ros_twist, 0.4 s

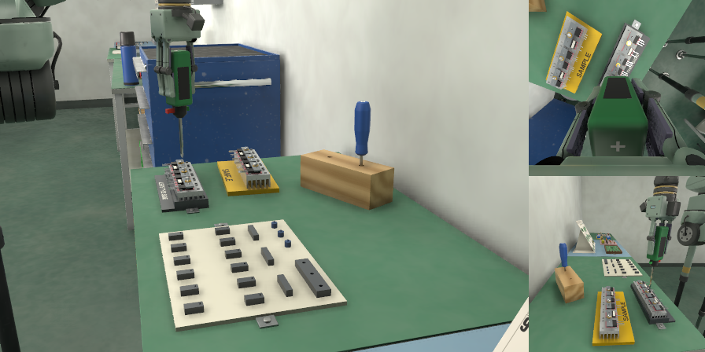R 493 179 981, -2 0 -100, -89 -46 2, 42. Base. Camera 426 -915 1130, 21 93 -30, 98 -22 -1

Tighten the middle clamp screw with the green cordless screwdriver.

twist: {linear: {x: 0.002, y: -0.025, z: -0.001}, angular: {x: 0.01, y: 0.00, z: -0.02}}
gripper: {position: 0.033}
cmd_vel: {linear: {x: 0.000, y: 0.000}, angular: {z: 0.000}}
